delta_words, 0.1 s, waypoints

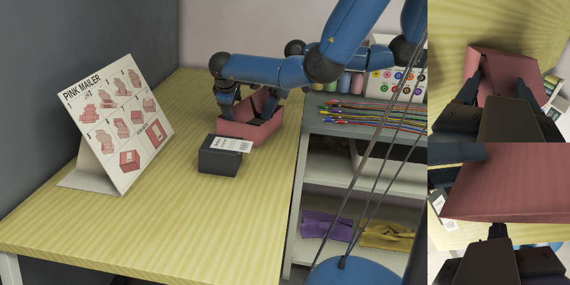R 187 519 1303, -38 89 -26, 42 42 81, 0. L 81 506 1334, 21 79 58, 30 -61 73, 70. Base. Camera 617, 1 43 90, 100 -3 0

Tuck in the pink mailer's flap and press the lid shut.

R up 2 away 13 tipaway 0 open 1 L right 10 down 19 away 3 tipnear 10 cw 7 tipleft 4 open 1 B500500500
